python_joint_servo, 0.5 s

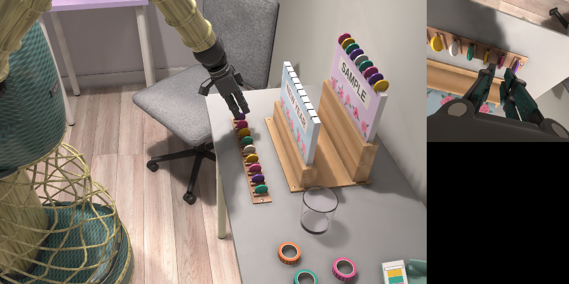R joints 139 -5 29 110 106 21 -100, 731 65 98, 39 6 -92, -17 99 0, 20. Torso joints 589. Camera 702 -959 874, -4 74 -67, 100 4 -2
arm.servo_j([2.419, -0.083, 0.504, 1.927, 1.855, 0.372, -1.738])
arm.gripper.move(0.020)
torso.move(0.589)

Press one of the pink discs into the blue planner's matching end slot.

arm.servo_j([2.341, -0.007, 0.576, 1.919, 1.692, 0.473, -1.638])
